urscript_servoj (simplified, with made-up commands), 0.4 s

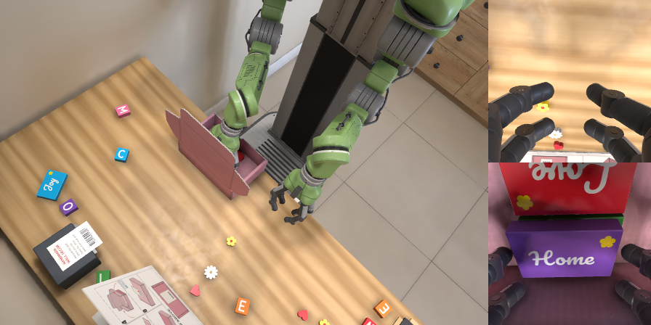R joints -31 -23 69 60 23 -105 -28, 505 0 41, 37 1 -93, -2 100 0, 96, tips 19 -58 146, 18 54 147, -18 52 147, -18 -51 146. L joints 11 -35 84 73 51 -131 -51, 487 262 138, 31 1 -95, -2 100 0, 28, tips 18 22 147, 18 -22 146, -18 -22 146, -18 22 146. Torso joints 703. Base. Camera 918 354 1140, -40 -24 -89, -70 70 13
right: servoj([-0.5353, -0.4011, 1.2029, 1.0541, 0.3931, -1.8369, -0.4963])
right: rq_move(61)
right: set_thumb([0.019, -0.058, 0.146])
right: set_index([0.018, 0.054, 0.147])
right: set_middle([-0.018, 0.052, 0.147])
right: set_ring([-0.018, -0.051, 0.146])
left: servoj([0.1871, -0.6045, 1.4622, 1.2690, 0.8849, -2.2879, -0.8863])
left: rq_move(199)
left: set_thumb([0.018, 0.022, 0.147])
left: set_index([0.018, -0.022, 0.146])
left: set_middle([-0.018, -0.022, 0.146])
left: set_ring([-0.018, 0.022, 0.146])
set_torso([0.703])
set_base([0.000, 0.000, 0.0000])

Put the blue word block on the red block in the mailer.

right: servoj([-0.5418, -0.4235, 1.2339, 1.0697, 0.4074, -1.8710, -0.4785])
right: rq_move(62)
right: set_thumb([0.019, -0.056, 0.146])
right: set_index([0.018, 0.056, 0.147])
right: set_middle([-0.018, 0.056, 0.146])
right: set_ring([-0.018, -0.055, 0.146])
left: servoj([0.1871, -0.6051, 1.4620, 1.2700, 0.8846, -2.2875, -0.8866])
left: rq_move(198)
left: set_thumb([0.018, 0.022, 0.146])
left: set_middle([-0.018, -0.022, 0.147])
